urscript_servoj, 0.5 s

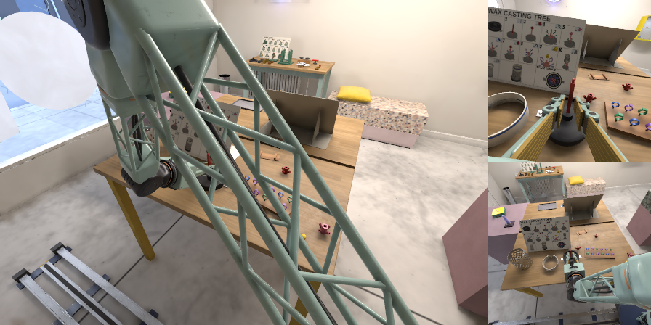R joints -45 44 112 -94 55 153, 795 383 84, 78 -37 -50, -43 -90 0, 25. Torso joints 56. Base. Camera 67 212 651, 80 1 -59, 2 -100 0
servoj([-0.7924, 0.7731, 1.9592, -1.6440, 0.9590, 2.6684])
rq_move(219)
set_torso([0.056])
set_base([0.000, 0.000, 0.0000])

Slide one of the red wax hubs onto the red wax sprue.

servoj([-0.8174, 0.7473, 1.9718, -1.6005, 0.9610, 2.6546])
rq_move(212)
